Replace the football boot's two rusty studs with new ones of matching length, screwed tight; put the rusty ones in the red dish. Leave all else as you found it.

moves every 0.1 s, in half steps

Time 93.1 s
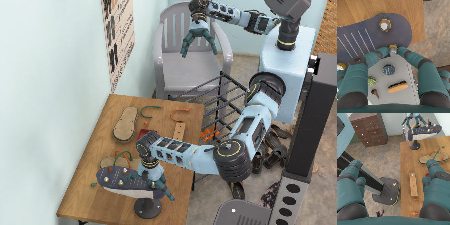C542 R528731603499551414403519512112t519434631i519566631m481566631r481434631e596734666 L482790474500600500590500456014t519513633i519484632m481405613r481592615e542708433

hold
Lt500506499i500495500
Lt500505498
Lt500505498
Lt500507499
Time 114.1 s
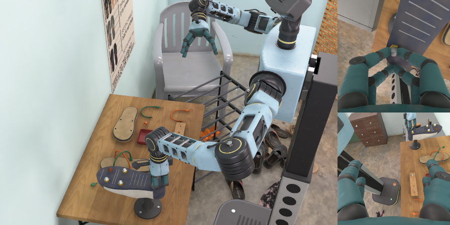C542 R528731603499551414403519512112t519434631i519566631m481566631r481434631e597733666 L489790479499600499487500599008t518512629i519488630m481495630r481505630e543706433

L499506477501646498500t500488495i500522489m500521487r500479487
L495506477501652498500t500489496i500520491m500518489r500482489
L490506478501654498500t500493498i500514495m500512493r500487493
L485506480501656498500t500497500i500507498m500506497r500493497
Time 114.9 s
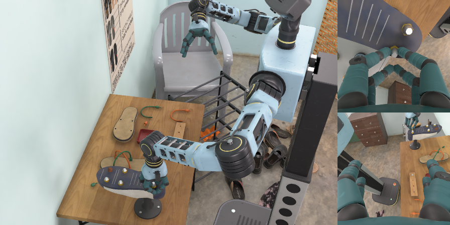C542 R528731603499551414403519513112t519434631i519566631m481566631r481434631e597733666 L485790474499600500595501530010t519514630i519488630m481494630r481506630e543704433

hold
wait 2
L505504497t500498500i500503499m500503499r500497499
L506500496t500499500i500499500m500500501r500501500
L506492496t500502500i500498500m500498500r500502500
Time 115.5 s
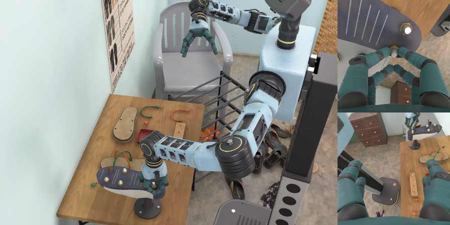C542 R528731603499551414403519512112t519434631i519566631m481566631r481434631e597733666 L485790474499600500596501528011t519514630i519487630m481493630r481506630e543704433

L503484497t500505500i500496500m500496500r500504500
L503470497t500507500i500494500m500490500r500511500
L504462501t500505500m500490500
L504468501t500502501i500497501m500491501r500509501
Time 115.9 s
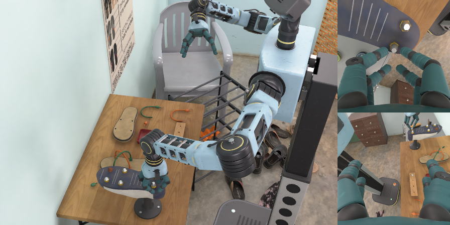C542 R528731602499551414403519512112t519434631i519566631m481566631r481434631e597733666 L485786473500600500596500528022t519520630i519482630m481486630r481515631e544702433

hold
L502490501
hold
Lm500499500r500501500
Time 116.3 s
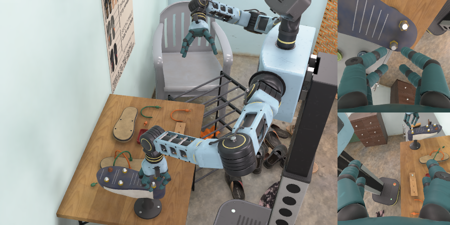C542 R528731603499551414403519512112t519434631i519566631m481566631r481434631e597733666 L485784474500600500596500528023t519520631i519481631m481481631r481519631e544701433

hold
L502508501500502500500
L504524501
L504534501
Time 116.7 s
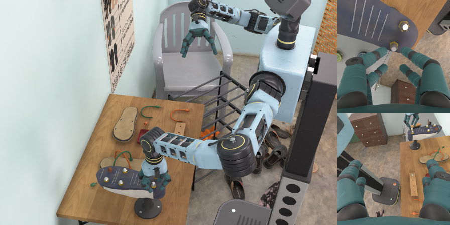C542 R528731603499551414403519512112t519434631i519566631m481566631r481434631e597733666 L485786474500600500596500527023t519520631i519481631m481481631r481519631e544702433

L503534499500502500500
L503526499
hold
hold
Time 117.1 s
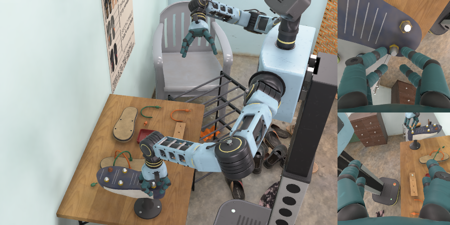C542 R528731603499551414403519512112t519434631i519566631m481566631r481434631e597733666 L485790473500600500596500526023t519520631i519481631m481481631r481519631e543704433

hold
hold
Lt499495500i500505500m500505500r500495500
L502498501
Lt500495500i500505500m500505500r500495500
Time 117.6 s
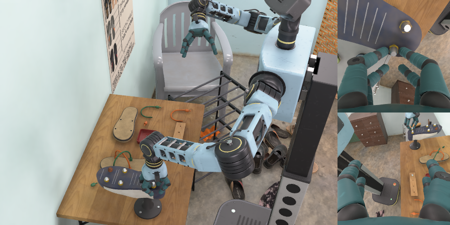C542 R528731603499551414403519512112t519434631i519566631m481566631r481434631e597733666 L485790474500600500596500526017t519517631i519483631m481483631r481517631e543704433

Lt500495500i500502500m500505500r500495500
Lt500499500i500500499m500505500r500495500
Lm500505500r500495500
Lt500500499m500505500r500495500
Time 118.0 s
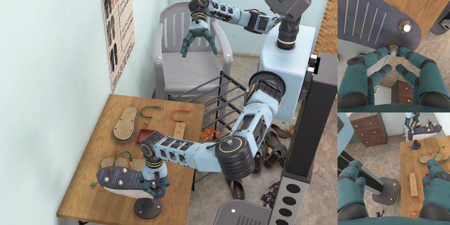C542 R528731603499551414403519512112t519434631i519566631m481566631r481434631e597733666 L485790474500600500596500526016t518516632i519483631m481489631r481511631e543704433

Lm500505500r500495500
L502500501i500499500m500505500r500495500
L502502501t500498499i500501500m500501499r500498499
L502504501t500487495i500518493m500517491r500483491
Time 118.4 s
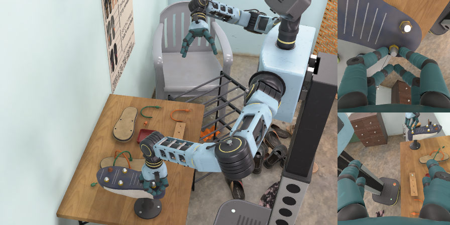C542 R528731603499551414403519512112t519434631i519566631m481566631r481434631e597733666 L485790474500600500596500526016t518516631i519483631m481493631r481507631e543704433

Lt500476488i500534481m500531477r500468477
L500502500500506500500t500470482i500542470m500539466r500461466
L496502499500538500500m500538467
L488504498500576500500t500473484i500539472m500537469r500463468
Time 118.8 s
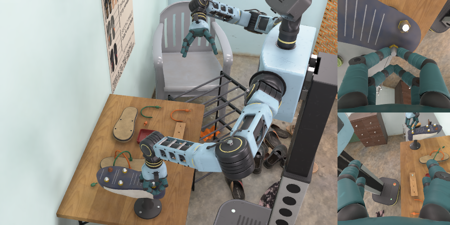C542 R528731603499551414403519512112t519434631i519566631m481566631r481434631e597733666 L485790474500600500598500521008t519511629i519488629m481495629r481505630e543705433

L483506501500606500500t500476486i500535475m500535471r500465471
L482506503500614500500
L488506504500588500500
hold
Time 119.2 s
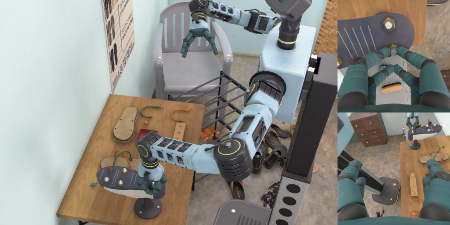C542 R528731603499551414403519512112t519434631i519566631m481566631r481434631e597733666 L483790474500600501594500467007t520511629i519488629m481495629r481505630e542707433

Lt498475486i500535475m500536470r500464470
Lt498474485i500536474m500536469r500463468
L501506498m500537468r500463467
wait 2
L501502498t499486493i500521489m500522486r500478486
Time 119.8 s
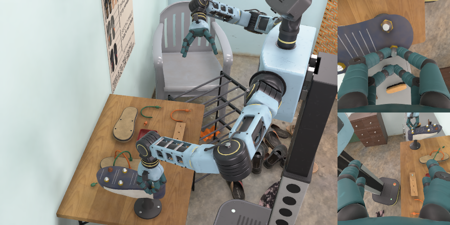C542 R528731603499551414403519512112t519434631i519566631m481566631r481434631e597733666 L482790474500600501591500459007t520511629i519489629m481495629r481504630e541708434

L501498498t500499500i500499500m500501500r500500501
L503492499t500502500i500498500m500498500r500502500
L503482499t500504500i500496500m500496500r500504500
L503470499t499506501i500494501m500490500r500511500
